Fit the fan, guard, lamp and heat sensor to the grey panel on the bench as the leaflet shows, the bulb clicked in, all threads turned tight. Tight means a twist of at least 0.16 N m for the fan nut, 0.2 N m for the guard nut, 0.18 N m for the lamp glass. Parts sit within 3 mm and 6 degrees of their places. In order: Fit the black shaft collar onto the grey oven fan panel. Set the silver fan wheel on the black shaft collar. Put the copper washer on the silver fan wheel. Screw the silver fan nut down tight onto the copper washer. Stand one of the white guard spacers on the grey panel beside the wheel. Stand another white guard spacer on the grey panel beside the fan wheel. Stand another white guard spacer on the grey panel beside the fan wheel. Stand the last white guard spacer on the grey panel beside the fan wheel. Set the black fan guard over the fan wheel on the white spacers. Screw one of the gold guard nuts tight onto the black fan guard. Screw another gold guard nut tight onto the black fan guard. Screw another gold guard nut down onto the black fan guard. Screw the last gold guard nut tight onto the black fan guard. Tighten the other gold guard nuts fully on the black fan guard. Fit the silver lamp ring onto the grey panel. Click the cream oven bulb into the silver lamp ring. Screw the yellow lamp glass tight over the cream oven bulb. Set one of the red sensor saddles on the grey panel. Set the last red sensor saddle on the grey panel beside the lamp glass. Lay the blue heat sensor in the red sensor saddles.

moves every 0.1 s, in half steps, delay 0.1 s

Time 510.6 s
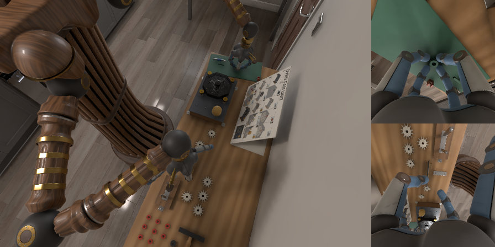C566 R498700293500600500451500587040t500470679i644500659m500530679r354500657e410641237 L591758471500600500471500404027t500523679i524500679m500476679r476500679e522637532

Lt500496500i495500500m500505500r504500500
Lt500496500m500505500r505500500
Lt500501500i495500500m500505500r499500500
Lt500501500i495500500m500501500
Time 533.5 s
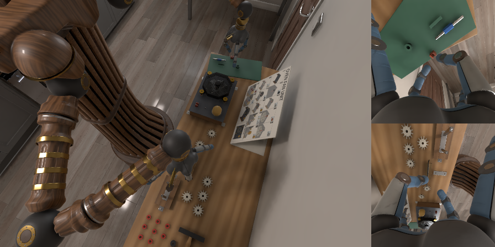C566 R498700293500600500451500587040t500470679i644500659m500530679r354500657e410641237 L583744492500600499401500511028t500524679i646500658m500476679r354500658e507626549

L498544499
L499544497
L498536499
L497524501
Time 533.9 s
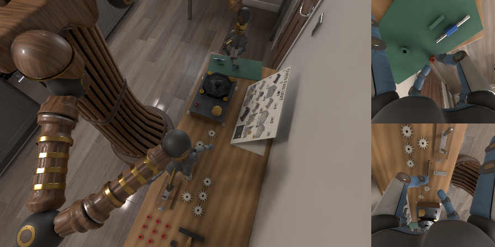C566 R498700293500600500451500587040t500470679i644500659m500530679r354500657e410641237 L583753492500600500400500510028t500524679i646500658m500476679r354500658e510632547

L497512501
hold
hold
Lt500498500m500503500
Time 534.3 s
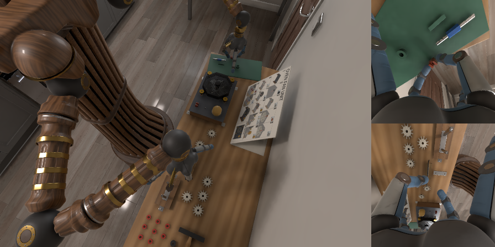C566 R498700293500600500451500587040t500470679i644500659m500530679r354500657e410641237 L583757492500600500400500510028t500524679i646500658m500476679r354500658e510634546

Lt500496500m500505500
Lt500496500m500505500
Lt500496500m500505500
Lt500496500m500506500
Lt500496500
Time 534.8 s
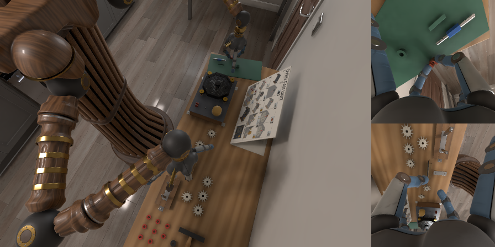C566 R498700293500600500451500587040t500470679i644500659m500530679r354500657e410641237 L583757492500600500400500510019t500520679i646500658m500481679r354500658e510634546

Lt500498499m500504498r501500501
Lt500497497i497500503m500507495r506500505
Li494500505r508500506
Lt500494497i492500507m500508496r508500506
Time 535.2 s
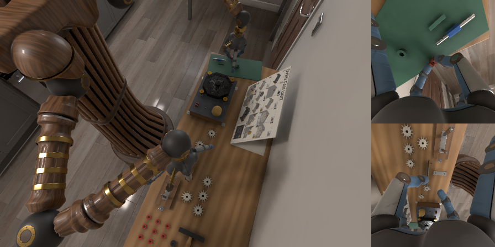C566 R498700293500600500451500587040t500470679i644500659m500530679r354500657e410641237 L583757492500600500400500510016t500519679i645500658m500483679r355500659e510634546

Li493500505m500507498r508500506
Li494500505r507500505
Lt500495498r507500505
L498494499t500495498i495500504m500508496r507500505
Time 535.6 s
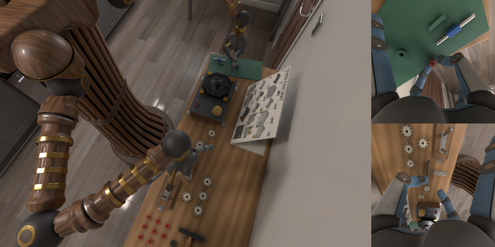C566 R498700293500600500451500587040t500470679i644500659m500530679r354500657e410641237 L583757492500600500400500510016t500518679i636500666m500483680r366500667e510634546

L498472499i499500501r506500504
L498444499500498500500
L497412497500492500500
L491390490499484502500
